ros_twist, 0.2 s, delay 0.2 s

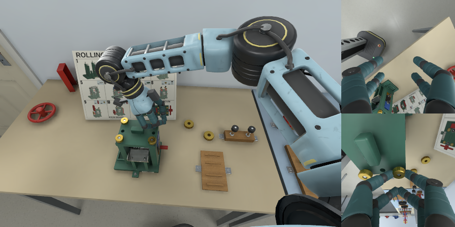R 440 -70 1050, -19 -39 -90, 90 -43 0, 16, tips 18 -15 131, 19 18 131, -19 5 127, -19 -5 127. L 335 400 1128, -1 -1 -100, 87 50 -1, 56, tips 19 36 131, 19 -36 131, -19 -36 131, -19 36 131. Base. Camera 126 -18 1487, 60 -17 -78, -28 -96 0

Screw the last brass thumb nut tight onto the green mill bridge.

right_twist: {linear: {x: -0.006, y: 0.030, z: -0.001}, angular: {x: -0.03, y: -0.01, z: -2.04}}
right_gripper: {position: 0.001}
right_thumb: {thumb_x: 0.000, thumb_y: 0.000, thumb_z: 0.000}
right_index: {index_x: 0.000, index_y: 0.000, index_z: 0.000}
right_middle: {middle_x: 0.000, middle_y: 0.000, middle_z: 0.000}
right_ring: {ring_x: 0.000, ring_y: 0.000, ring_z: 0.000}
left_twist: {linear: {x: 0.000, y: 0.000, z: 0.000}, angular: {x: 0.00, y: 0.00, z: 0.00}}
left_gripper: {position: 0.056}
left_thumb: {thumb_x: 0.000, thumb_y: 0.000, thumb_z: 0.000}
left_index: {index_x: 0.000, index_y: 0.000, index_z: 0.000}
left_middle: {middle_x: 0.000, middle_y: 0.000, middle_z: 0.000}
left_ring: {ring_x: 0.000, ring_y: 0.000, ring_z: 0.000}
cmd_vel: {linear: {x: 0.000, y: 0.000}, angular: {z: 0.00}}
